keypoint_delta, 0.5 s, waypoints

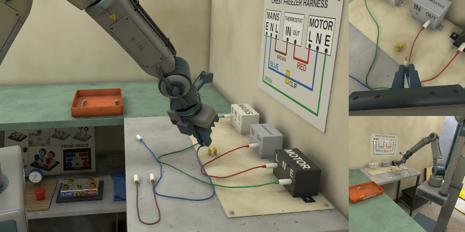R 76 363 862, 34 83 43, 79 -1 -61, 10. Camera 444, 0 33 95, 100 0 0

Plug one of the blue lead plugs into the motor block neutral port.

R578511438562500438527500437
